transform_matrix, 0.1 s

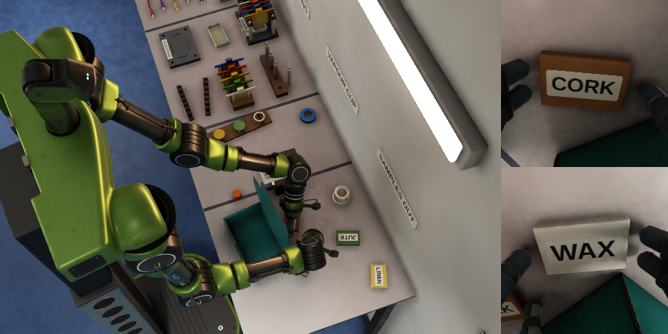R 481 -215 882, -10 7 -99, -70 -71 2, 89, tips 0 -54 145, 12 52 146, -12 52 146. L 510 -81 882, 1 1 -100, -61 -79 -1, 88, tips 0 53 145, 12 -52 146, -12 -52 146. Base. Camera 113 -737 2707, 18 43 -88, 89 -46 -5
right matrix: 0.706 -0.701 -0.103 0.481 -0.697 -0.713 0.072 -0.215 -0.124 0.021 -0.992 0.882; gripper: 0.089; thumb: 0.000 -0.054 0.145; index: 0.012 0.052 0.146; middle: -0.012 0.052 0.146
left matrix: 0.792 -0.611 0.006 0.510 -0.611 -0.791 0.010 -0.081 -0.002 -0.012 -1.000 0.882; gripper: 0.088; thumb: 0.000 0.053 0.145; index: 0.012 -0.052 0.146; middle: -0.012 -0.052 0.146
base: 0.000 0.000 0.000

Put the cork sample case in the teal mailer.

right matrix: 0.706 -0.700 -0.103 0.481 -0.697 -0.714 0.072 -0.215 -0.124 0.021 -0.992 0.876; index: 0.012 0.052 0.147; middle: -0.012 0.052 0.147
left matrix: 0.791 -0.612 0.005 0.509 -0.612 -0.791 0.010 -0.081 -0.003 -0.011 -1.000 0.875; gripper: 0.089; thumb: 0.000 0.054 0.145
